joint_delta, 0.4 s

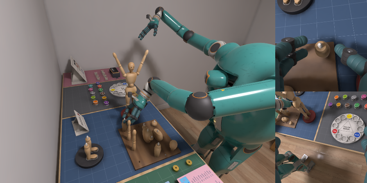R joints 41 91 5 67 123 -99 60, 443 -500 419, 43 61 -67, 61 -74 -28, 126, tips 0 -75 146, 12 74 147, -12 74 147. L joints 84 23 -79 81 -143 90 0, 592 42 90, 61 30 -73, 26 -95 -17, 42, tips 0 30 145, 12 -29 146, -12 -29 147. Torso joints 481. Base. Camera 580 623 584, -6 -87 -49, -100 5 4

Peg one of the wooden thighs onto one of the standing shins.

L482487485473482473506499t500500500i500500500m500499500 B500500500
